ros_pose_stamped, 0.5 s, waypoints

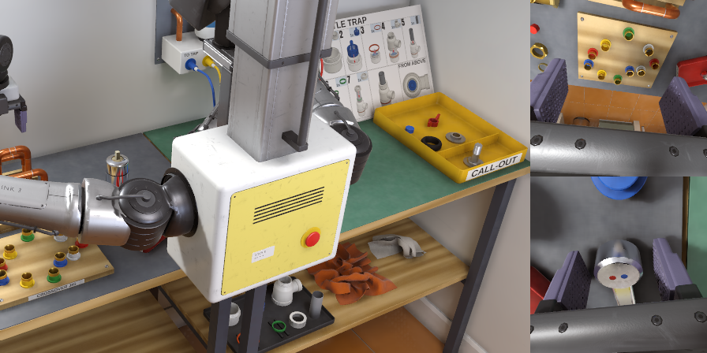R 357 -48 23, 31 0 -95, -1 -100 0, 64. L 430 359 277, 0 0 -100, 0 -100 0, 94. Camera -998 779 1172, 65 -51 -56, -56 -82 11
right_pose: {position: {x: 0.3572, y: -0.0482, z: 0.0225}, orientation: {x: 0.988, y: -0.004, z: 0.155, w: 0.001}}
right_gripper: {position: 0.0643}
left_pose: {position: {x: 0.4301, y: 0.3595, z: 0.2769}, orientation: {x: 1.000, y: 0.000, z: 0.001, w: 0.001}}
left_gripper: {position: 0.0940}

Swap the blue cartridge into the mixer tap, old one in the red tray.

right_pose: {position: {x: 0.3692, y: -0.0284, z: 0.1161}, orientation: {x: 0.994, y: -0.003, z: 0.109, w: 0.001}}
left_pose: {position: {x: 0.4302, y: 0.3594, z: 0.2770}, orientation: {x: 1.000, y: 0.000, z: 0.001, w: 0.001}}
